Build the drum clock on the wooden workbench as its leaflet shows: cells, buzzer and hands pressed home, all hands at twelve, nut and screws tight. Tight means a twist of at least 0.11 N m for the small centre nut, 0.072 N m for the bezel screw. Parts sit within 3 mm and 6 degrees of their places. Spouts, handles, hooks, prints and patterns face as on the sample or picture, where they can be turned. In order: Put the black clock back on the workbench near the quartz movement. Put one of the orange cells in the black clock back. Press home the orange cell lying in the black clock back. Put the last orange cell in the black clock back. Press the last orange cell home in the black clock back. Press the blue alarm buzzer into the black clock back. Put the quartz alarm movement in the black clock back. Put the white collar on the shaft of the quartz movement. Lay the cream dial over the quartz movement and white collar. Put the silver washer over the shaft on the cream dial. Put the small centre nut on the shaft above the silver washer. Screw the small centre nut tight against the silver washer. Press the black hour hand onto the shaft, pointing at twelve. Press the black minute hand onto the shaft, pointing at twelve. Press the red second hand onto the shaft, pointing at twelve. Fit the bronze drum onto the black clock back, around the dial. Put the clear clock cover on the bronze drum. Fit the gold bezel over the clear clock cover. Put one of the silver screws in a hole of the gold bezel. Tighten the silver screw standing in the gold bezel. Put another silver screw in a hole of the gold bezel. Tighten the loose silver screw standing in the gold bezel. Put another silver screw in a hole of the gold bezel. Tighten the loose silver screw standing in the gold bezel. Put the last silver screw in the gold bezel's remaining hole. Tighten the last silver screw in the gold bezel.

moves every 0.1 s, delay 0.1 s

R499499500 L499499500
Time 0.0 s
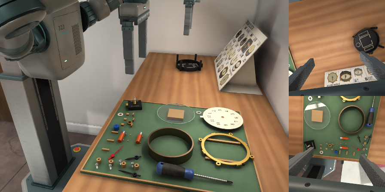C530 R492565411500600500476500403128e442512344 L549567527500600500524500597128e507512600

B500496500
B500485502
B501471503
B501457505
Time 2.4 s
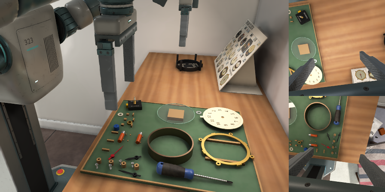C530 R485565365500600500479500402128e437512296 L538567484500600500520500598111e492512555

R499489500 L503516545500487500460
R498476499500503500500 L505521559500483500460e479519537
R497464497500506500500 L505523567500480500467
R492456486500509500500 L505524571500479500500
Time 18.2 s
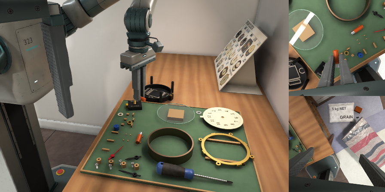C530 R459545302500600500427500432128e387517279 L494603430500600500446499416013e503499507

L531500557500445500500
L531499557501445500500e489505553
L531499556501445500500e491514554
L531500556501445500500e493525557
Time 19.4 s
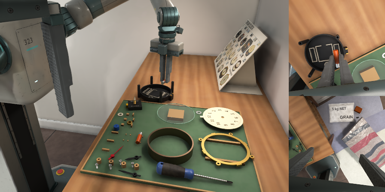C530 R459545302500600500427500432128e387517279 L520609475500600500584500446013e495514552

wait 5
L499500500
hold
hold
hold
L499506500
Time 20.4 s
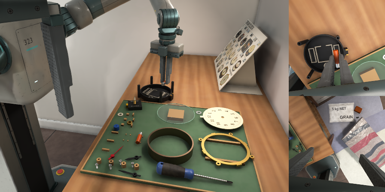C530 R459545302500600500427500432128e387517279 L520610475500600500585500447013e495515552

L500513499
L500523499
L500530500
L500529501
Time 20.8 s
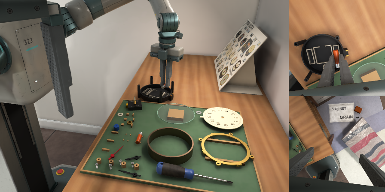C530 R459545302500600500427500432128e387517279 L520615475500600500585500447013e497517551

L499523501500500499500
L499516501
L499512501e504512500
L499509501e504514500
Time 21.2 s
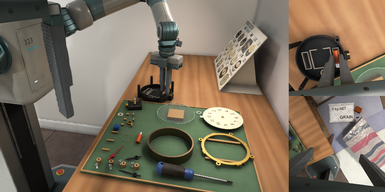C530 R459545302500600500427500432128e387517279 L520623475500600500585500447013e499522550

L499507501e503515502
L499504501e502511502
L499502501
hold
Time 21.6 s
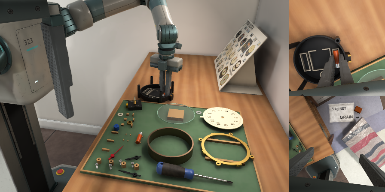C530 R459545302500600500427500432128e387517279 L520625475500600500585500447013e500525551

hold
L499501501500500500510
L499501501500500500505
hold
L500499500
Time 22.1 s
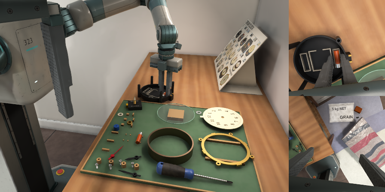C530 R459545302500600500427500432128e387517279 L520626475500600500585500447018e500526551

hold
L499497500
L499495501
L499492501
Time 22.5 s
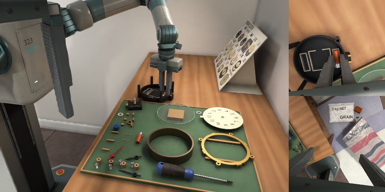C530 R459545302500600500427500432128e387517279 L520625475500600500585500447018e500526551

L500490501
L499492501
hold
hold
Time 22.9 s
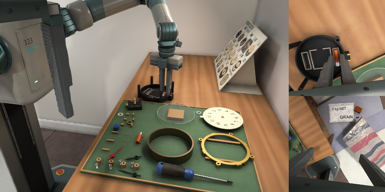C530 R459545302500600500427500432128e387517279 L521623475501600500585500447018e499525551

hold
L500499501500500500482
hold
hold
hold
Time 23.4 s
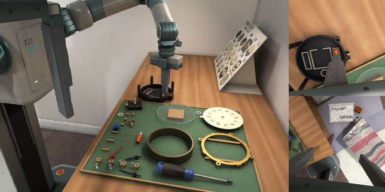C530 R459545302500600500427500432128e387517279 L521623475500600500585500447000e499524552

L499500501
L499501501
L499503501
L499504501
L499505501
L499506501
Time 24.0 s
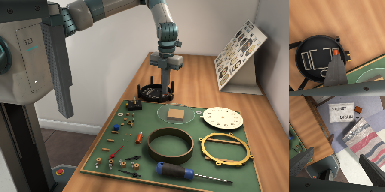C530 R459545302500600500427500432128e387517279 L521623475501600500585500447000e499525551

L499508501
L499509501
L499510501
hold
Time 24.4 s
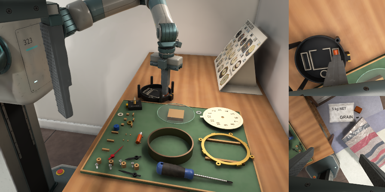C530 R459545302500600500427500432128e387517279 L521624475501600500585499447000e500525551

hold
L499504501
L499502501
L499499501
L499496501
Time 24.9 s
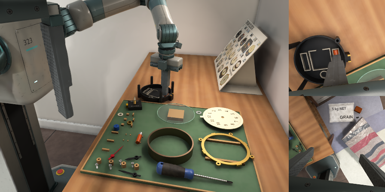C530 R459545302500600500427500432128e387517279 L521624475501600500585500447000e500526551

hold
hold
hold
hold
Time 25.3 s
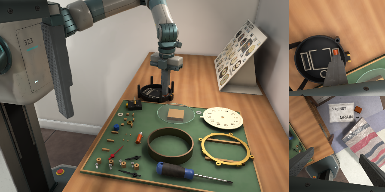C530 R459545302500600500427500432128e387517279 L521624475500600500585500447000e499525551

L499499501
hold
L499495501500500500522
L499488501
L499475501500501500500
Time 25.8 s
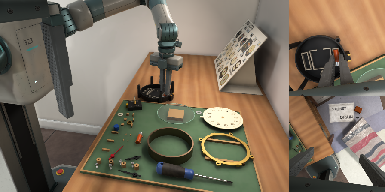C530 R459545302500600500427500432128e387517279 L520623475500600500585500447022e499525552

L499461501500504500500e492480503
L498453495500513500500e493476499
L494454486500526500500e497477491
L489464472500539500500e505483480
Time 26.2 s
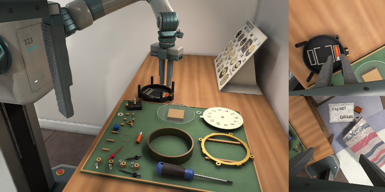C530 R459545302500600500427500432128e387517279 L520611474501600500580500440022e497520553

L484475459500548500500e513488468
L481486451500553501500e519493459
L479493446500555501500e522497452
L478497444499556501500e522502448
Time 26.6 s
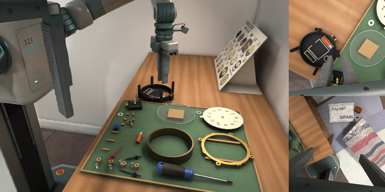C530 R459545302500600500427500432128e387517279 L516603461500600500539500408022e500515544

L477498443499556500500e520503447
L477499443499556500500e519505446
L477499443499556500500e517506445
L478499444499556500500e515508444
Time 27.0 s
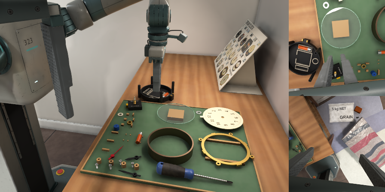C530 R459545302500600500427500432128e387517279 L509603442500600500477500403022e507515527

L478500444499556500500e512508442
L478500444499556500500
L478500443499556500500
L478504444499556500500
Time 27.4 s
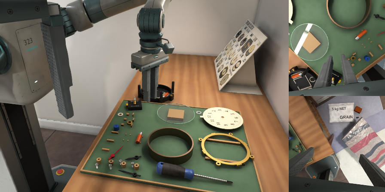C530 R459545302500600500427500432128e387517279 L502603423500600500424500436022e511517508

L478512446499556500500
L481522454499554500500
L485532465499551500500e504530459
L490534478499540500500
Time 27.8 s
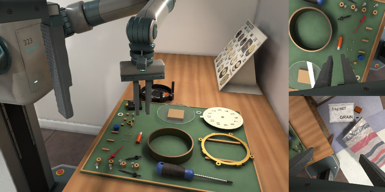C530 R459545302500600500427500432128e387517279 L496607406500600500400500493022e513523490

L495529489499524500500
L497519496
L499510500
hold
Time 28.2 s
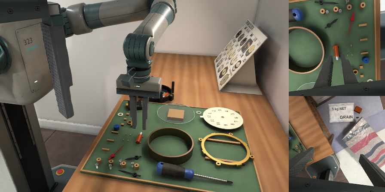C530 R459545302500600500427500432128e387517279 L494617402499600500402499520022e514530483

hold
L499499501500500500500
hold
L499500501
L498502498
L498507496
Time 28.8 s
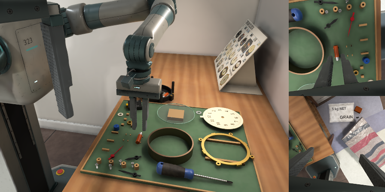C530 R459545302500600500427500432128e387517279 L494617402499600500402499521022e514531483

L498513496
L498518498
L499518500
L499515501
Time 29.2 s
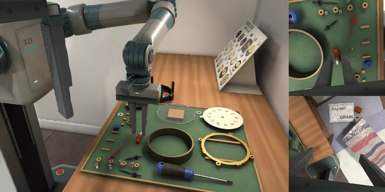C530 R459545302500600500427500432128e387517279 L493622400499600500402499521022e514534481

L500511501
L499508501
L499505501
hold
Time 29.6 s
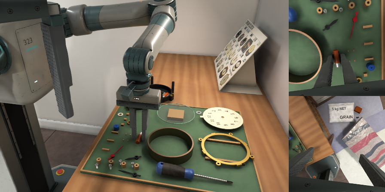C530 R459545302500600500427500432128e387517279 L493626400499600500402499521022e515537480

hold
hold
L500499501500501499478
hold
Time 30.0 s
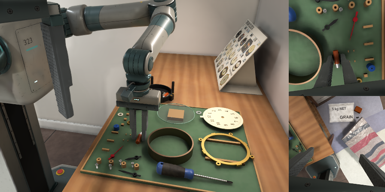C530 R459545302500600500427500432128e387517279 L493626400499600500402499521021e515537480

L499499501
L499499501500500500500
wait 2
L499498501
L499494501
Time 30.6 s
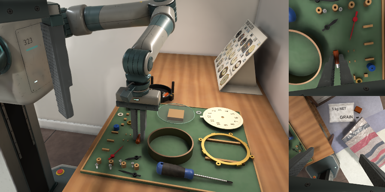C530 R459545302500600500427500432128e387517279 L493626400500600500402500521013e515537480

L499487501500499500500
L500473501500497500500
L500460503500491500500
L500450510500478500500e495465513
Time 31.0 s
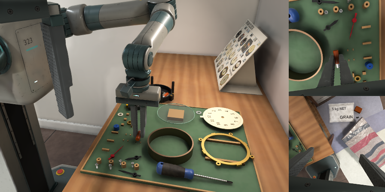C530 R459545302500600500427500432128e387517279 L493621400500600500402500519013e514535480

L501448521500464500500e494460522
L503457536500453500500
L504469550500447500500
L505482560500445500500
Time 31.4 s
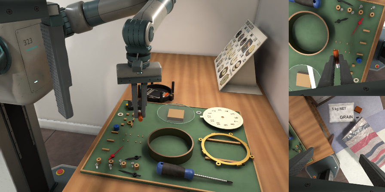C530 R459545302500600500427500432128e387517279 L494606407500600500402500480013e513523487

L505491565500445500500
L505497567500445501500e491485563
L505498567501445501500e489488563
L505499567501444501500e486490564
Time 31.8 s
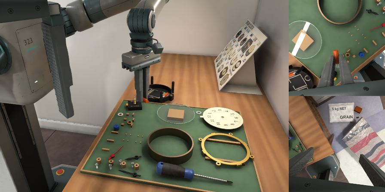C530 R459545302500600500427500432128e387517279 L496603428500600499432500426013e511516507

L505499567501444500500e484495564
L505499567501444500500e480495565
L505500567501445500500e477498565
L505500567501445500500e473499565
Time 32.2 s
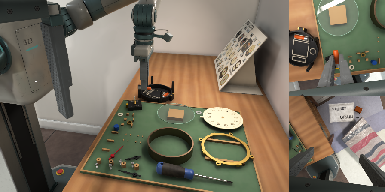C530 R459545302500600500427500432128e387517279 L498603450500600500489500401013e506514529

L505500567501445500500e470503564
L506500566501444500500e467506563
L505503565501445500500e466511561
L504509559501449500500e469514552
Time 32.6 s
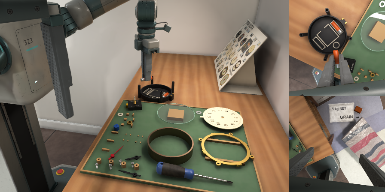C530 R459545302500600500427500432128e387517279 L500603471500600500550500413013e496514551

L503515550500456500500e473517543
L502518533500471500500
L501517518500485500500
L500511507
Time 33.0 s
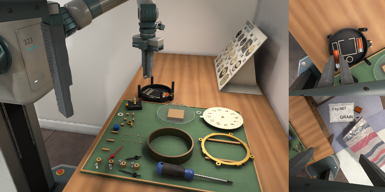C530 R459545302500600500427500432128e387517279 L501608486500600499583500444013e486519567

L499506502501498500500
L499501501
hold
hold
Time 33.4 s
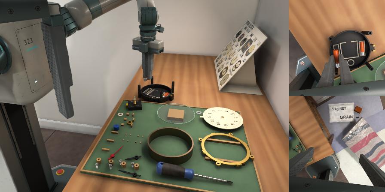C530 R459545302500600500427500432128e387517279 L501610487500600500585500447013e486521568

L499506501
L499514501
L499524501
L499530500
L499529501e508513496
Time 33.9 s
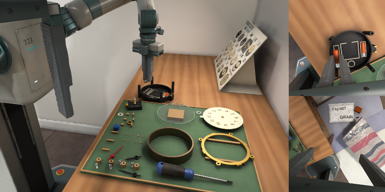C530 R459545302500600500427500432128e387517279 L501614487500600500584500446013e487523567

L499524500499500499500
L499516501
L499512500
L499509501
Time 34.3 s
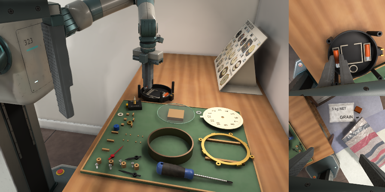C530 R459545302500600500427500432128e387517279 L501622487500600500584500446013e489527567

L499507501
L500505501
hold
hold
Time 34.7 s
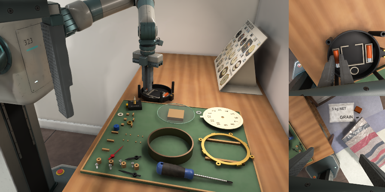C530 R459545302500600500427500432128e387517279 L501625487500600500584499446013e490528566

L499501501
hold
hold
L499499501
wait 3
L499499501500500500510
L499499501500500500505
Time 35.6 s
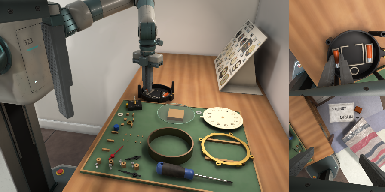C530 R459545302500600500427500432128e387517279 L501625487500600500584499446013e490528566

hold
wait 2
L500498500
L500496500
L500493500
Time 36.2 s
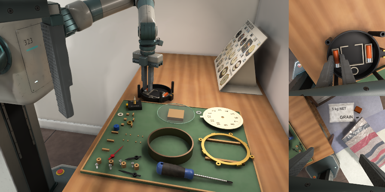C530 R459545302500600500427500432128e387517279 L501625487500600500584500446018e490528566

L499492501
L499493501
L499496501
hold
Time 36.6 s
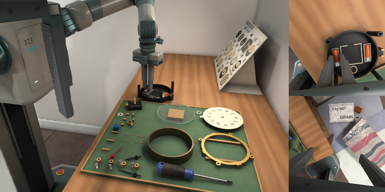C530 R459545302500600500427500432128e387517279 L501623487500600500584499446018e489527567

hold
L500499501500500500482
hold
hold
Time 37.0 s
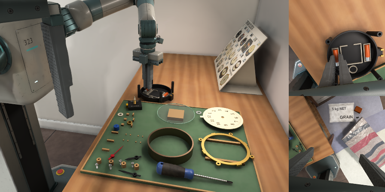C530 R459545302500600500427500432128e387517279 L502623487500600500584500446000e489527567

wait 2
L499501500
L499503500
L499504500
L499505501
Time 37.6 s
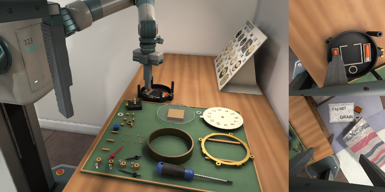C530 R459545302500600500427500432128e387517279 L502623487500600500584500446000e489528567

L499505501
L499507501
L499508501
L499508501
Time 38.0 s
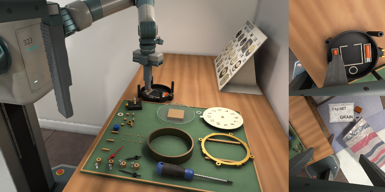C530 R459545302500600500427500432128e387517279 L502624487500600500584499446000e489528567

L499506501
hold
L499504501
L499503501
L499500501
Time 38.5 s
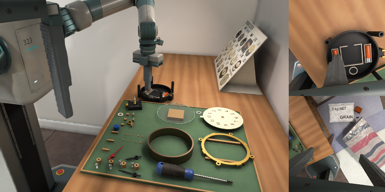C530 R459545302500600500427500432128e387517279 L502624487501600500584499446000e490529566

L499497501
L499496501
hold
hold
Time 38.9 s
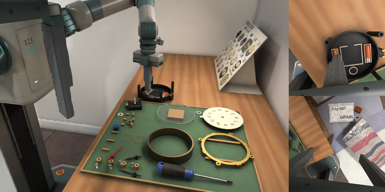C530 R459545302500600500427500432128e387517279 L502624487500600500584500446000e490528567

hold
L499499501
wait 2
L499492501500500500528
L499483501e497490499
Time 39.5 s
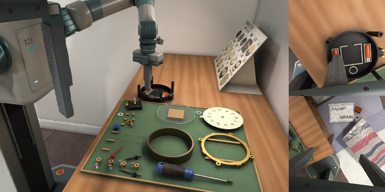C530 R459545302500600500427500432128e387517279 L502624487500600500584500446000e489528567

L499467500500501500500e493482501
L499456499500504500500e490476502
L495453491500511500500
L490458480500519500500
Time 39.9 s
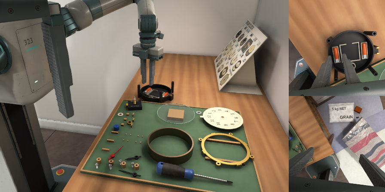C530 R459545302500600500427500432128e387517279 L502615487500600500584500445028e487524568

L483469463500527500500
L478480448500533501500
L474490439500536501500e534478436
L471496435500537501500
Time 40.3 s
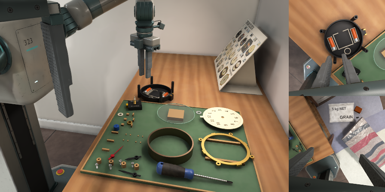C530 R459545302500600500427500432128e387517280 L498604477500600500567500426028e491516559

L470499434500538500500
L470499433499538500500
L470499433499538500500e525493421
L470500434499537501500e520495420
